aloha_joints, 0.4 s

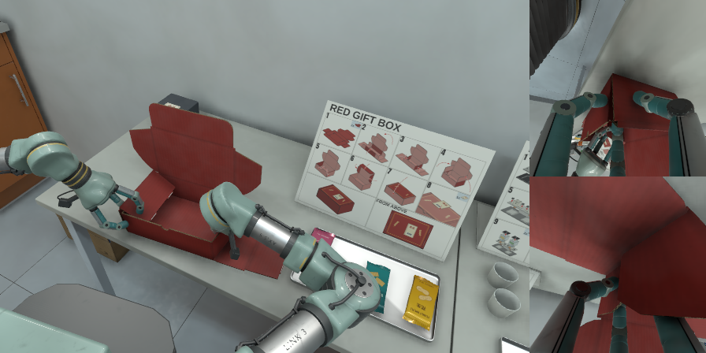R joints 77 38 -72 120 -157 106 134, 542 -115 40, 53 16 -83, -6 99 16, 0, tips 0 -6 144, 5 7 144, -4 7 145. L joints 85 51 -77 123 -116 82 102, 463 123 60, 23 -46 -86, 63 75 -23, 42, tips 0 33 146, 22 -13 145, -24 -14 145. Torso joints 189. Base. Camera -19 -334 746, 72 17 -67, 28 -96 6
[1.477, 0.885, -1.341, 2.145, -2.029, 1.428, 1.786, 0.30, 0.000, 0.033, 0.146, 0.022, -0.013, 0.145, -0.024, -0.014, 0.145, 1.346, 0.655, -1.261, 2.099, -2.747, 1.845, 2.330, 0.00, 0.000, -0.006, 0.144, 0.005, 0.007, 0.144, -0.004, 0.007, 0.145, 0.189, 0.000, 0.000, 0.000]

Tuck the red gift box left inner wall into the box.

[1.584, 0.760, -1.490, 2.171, -2.231, 1.642, 1.904, 0.23, 0.000, 0.033, 0.146, 0.021, -0.012, 0.145, -0.019, -0.011, 0.144, 1.329, 0.649, -1.270, 2.076, -2.737, 1.836, 2.321, 0.28, 0.000, 0.022, 0.124, -0.025, -0.015, 0.114, 0.028, -0.017, 0.112, 0.188, 0.000, 0.000, 0.000]
